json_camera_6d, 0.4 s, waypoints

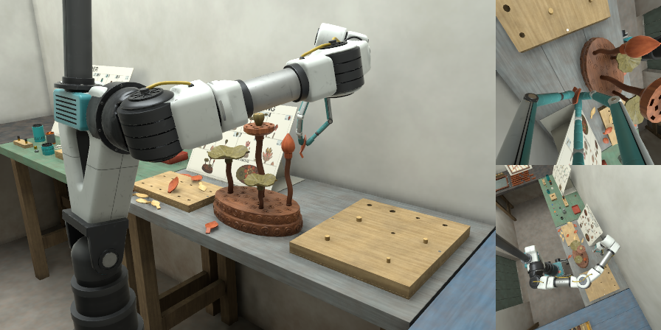R 158 -70 1298, -23 95 23, -97 -24 4, 3, tips 0 -15 198, 4 1 199, -3 2 200. Base. Camera 543, -4 -95 -31
{"arm": {"position": [0.158, -0.070, 1.298], "rotation": [-0.096, 0.214, -0.972, -0.969, -0.244, 0.042], "gripper": 0.003, "thumb": [0.000, -0.015, 0.198], "index": [0.004, 0.001, 0.199], "middle": [-0.003, 0.002, 0.200]}, "base": [0.000, 0.000, 0.000]}

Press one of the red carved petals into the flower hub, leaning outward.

{"arm": {"position": [0.100, -0.162, 1.232], "rotation": [0.163, 0.226, -0.960, -0.856, -0.453, -0.251], "gripper": 0.012, "thumb": [0.000, -0.004, 0.195], "index": [-0.014, -0.008, 0.191], "middle": [0.015, -0.009, 0.191]}, "base": [0.000, 0.000, 0.000]}
